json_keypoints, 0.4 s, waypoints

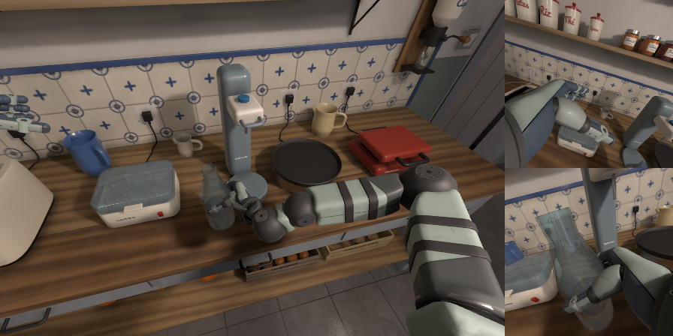R 531 -25 152, 43 76 -48, 87 -49 0, 79, tips 12 -11 103, 17 83 106, 3 78 105, -10 78 102. L 484 217 465, 52 -73 -44, -82 -57 -2, 81, tips 13 10 103, 18 -89 104, 3 -89 105, -11 -90 102. Camera 134 -20 629, 70 -18 -69, -25 -97 0
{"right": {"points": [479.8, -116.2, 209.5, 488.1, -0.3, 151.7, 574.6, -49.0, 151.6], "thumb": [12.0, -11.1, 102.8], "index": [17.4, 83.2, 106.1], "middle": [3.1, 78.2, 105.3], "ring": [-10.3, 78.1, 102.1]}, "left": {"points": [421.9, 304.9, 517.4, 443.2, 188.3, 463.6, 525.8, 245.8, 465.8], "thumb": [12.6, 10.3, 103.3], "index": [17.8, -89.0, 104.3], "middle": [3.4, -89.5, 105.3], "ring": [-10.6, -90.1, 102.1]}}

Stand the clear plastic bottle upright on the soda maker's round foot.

{"right": {"points": [538.1, -160.3, 202.5, 603.7, -68.1, 144.5, 649.0, -138.8, 144.3], "thumb": [14.5, 6.2, 106.8], "index": [17.4, 76.8, 107.3], "middle": [3.6, 73.7, 105.1], "ring": [-10.3, 77.4, 102.1]}, "left": {"points": [421.2, 305.0, 517.6, 442.6, 188.5, 463.7, 525.1, 246.0, 466.1]}}
